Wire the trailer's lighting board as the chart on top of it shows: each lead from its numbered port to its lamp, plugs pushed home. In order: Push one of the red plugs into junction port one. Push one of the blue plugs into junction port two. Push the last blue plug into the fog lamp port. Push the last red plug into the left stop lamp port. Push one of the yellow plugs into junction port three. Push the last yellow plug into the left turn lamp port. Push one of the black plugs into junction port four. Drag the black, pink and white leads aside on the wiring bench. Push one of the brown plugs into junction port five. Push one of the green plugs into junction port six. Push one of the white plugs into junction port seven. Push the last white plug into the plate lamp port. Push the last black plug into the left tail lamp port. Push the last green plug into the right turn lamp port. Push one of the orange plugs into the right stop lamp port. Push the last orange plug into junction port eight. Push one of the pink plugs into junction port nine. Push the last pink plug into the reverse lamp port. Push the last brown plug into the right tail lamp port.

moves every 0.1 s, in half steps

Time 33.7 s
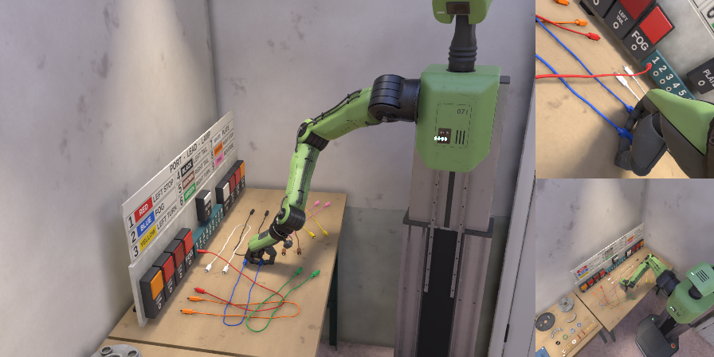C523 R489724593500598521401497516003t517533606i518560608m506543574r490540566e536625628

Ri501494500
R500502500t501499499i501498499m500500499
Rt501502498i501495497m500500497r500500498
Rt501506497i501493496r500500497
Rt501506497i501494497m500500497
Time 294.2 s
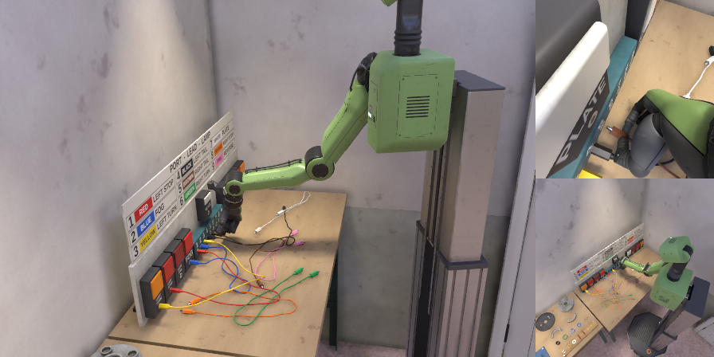C523 R453714624461583459519550584001t519534607i520555609m507545562r490544556e539644615

R492500502
R490500501
R492500502
R494500501
R495496504
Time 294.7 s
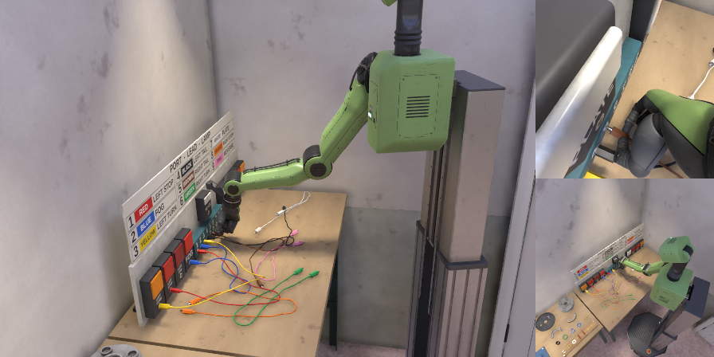C523 R451714624461582459519551584001t519534607i520555609m507545562r490544556e537643615

R493494503t502513493i502487491
R493494503t502515491i502485489
R493494503t502517490i503483488
Rt503519488i504482486
R493496503500500500500t503521487i504480484
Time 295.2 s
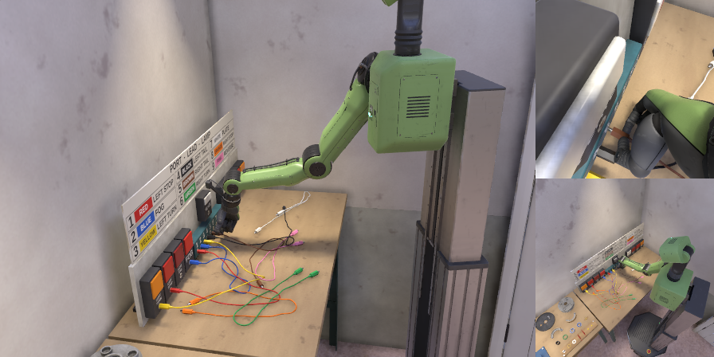C523 R451713625461583459519550584001t518534607i519555609m507545562r490544556e537643616

Rt503522486i505479483
hold
hold
hold
R493496503
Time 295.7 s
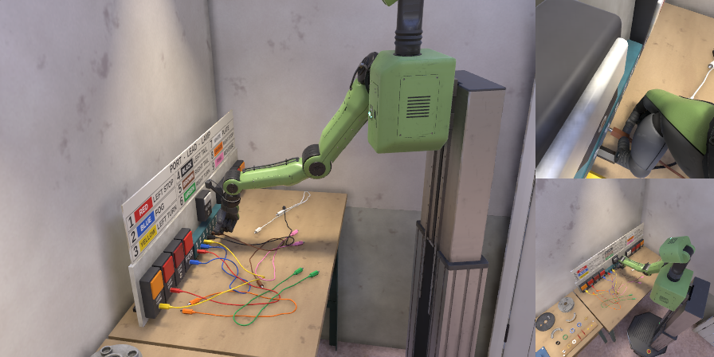C523 R451713625461583459519550584001t518534607i519555609m507545562r490544556e537643616

R491496504
R488496504
R486496503
R483496504
hold
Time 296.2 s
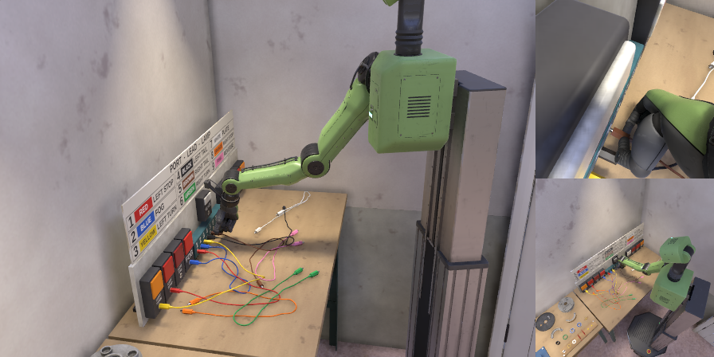C523 R450713625462583459519550584001t518534607i519555609m507545562r490544556e535642615

hold
hold
hold
R485492505
R484490507
R480490506
